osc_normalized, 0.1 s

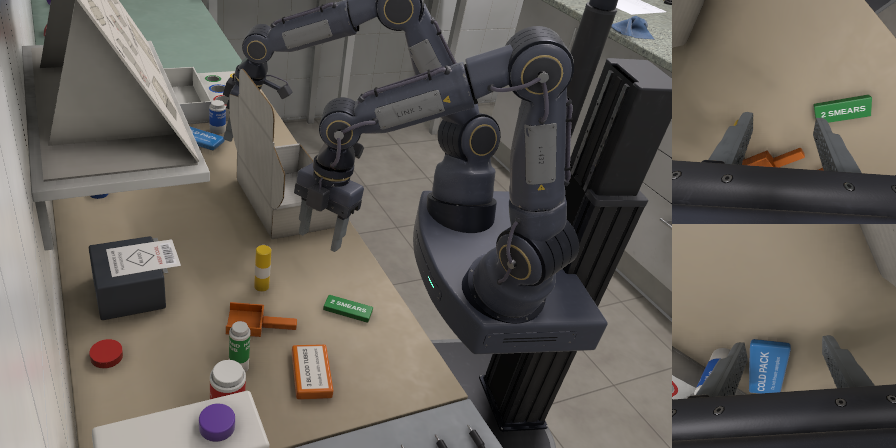R 583 -353 73, 24 -9 -97, 29 96 -1, 74. L 437 118 112, 7 4 -100, -75 66 -2, 59. Base. Camera 618 1041 826, -18 -79 -59, -98 14 11

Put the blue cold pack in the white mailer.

[0.062, -0.052, -0.035, -0.002, -0.023, -0.091, -0.35, 0.028, 0.162, -0.022, -0.011, 0.008, 0.144, -0.23, 0.000, 0.000, 0.000]
